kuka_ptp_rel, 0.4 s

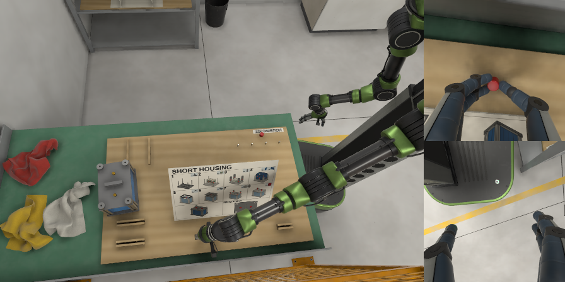R joints 1 -28 84 0 -95 0, 129 -221 549, 0 0 -100, 100 0 0, 126, tips 0 -75 146, 12 74 147, -12 74 147. L joints 35 52 36 15 -51 156, 688 624 872, 0 0 -100, 96 29 0, 12, tips 0 16 145, 12 -12 147, -12 -15 146. Torso joints 603. Base. Camera 733 736 2075, 1 -42 -91, -98 -17 7

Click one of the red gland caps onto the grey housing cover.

R: PTP_REL {A1 0.09, A2 -0.01, A3 -0.02, A4 -0.04, A5 0.04, A6 -0.08}
L: PTP_REL {A1 -0.45, A2 -1.63, A3 9.22, A4 -1.75, A5 -7.25, A6 2.22}
L: GRIP(0.0)
L: SET_middle({middle_x 0.0, middle_y 1.2, middle_z -0.9})
